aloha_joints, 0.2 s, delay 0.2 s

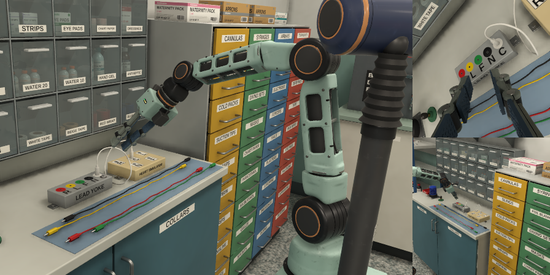R joints 21 7 20 103 27 35 0, 616 64 1058, 61 28 -74, -16 -87 -46, 31. Torso joints 218. Base. Camera -214 887 1431, 52 -80 -29, -83 -56 6
[0.364, 0.117, 0.357, 1.796, 0.466, 0.605, 0.007, 0.23, 0.218, 0.000, 0.000, 0.000]

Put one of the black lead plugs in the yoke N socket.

[0.383, 0.185, 0.362, 1.752, 0.725, 0.791, 0.235, 0.29, 0.218, 0.000, 0.000, 0.000]
